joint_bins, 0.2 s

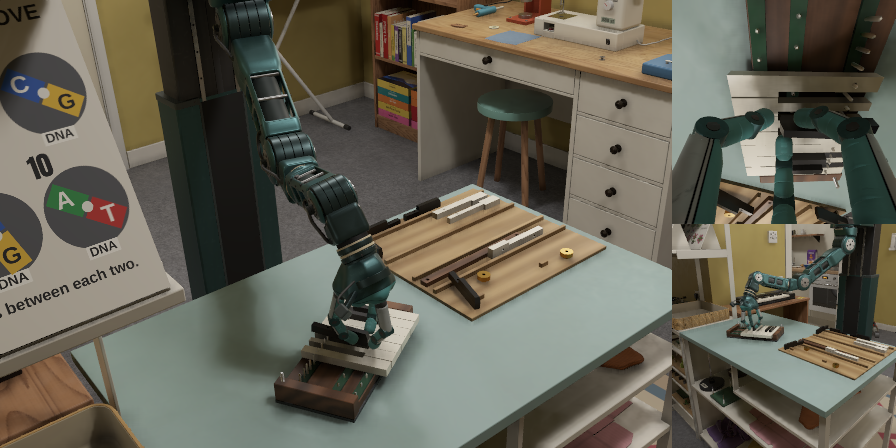R joints 18 51 54 14 -73 161, 652 -154 64, -9 5 -99, -100 -3 9, 23, tips 0 -20 153, 18 10 152, -17 10 152. Torso joints 598. Base. Camera 1498 -779 836, -73 50 -47, 59 80 -6

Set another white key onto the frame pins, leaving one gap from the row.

128 128 124 128 132 127 41 128 128 128 128 128 128 128 128 128 128 128 128 128
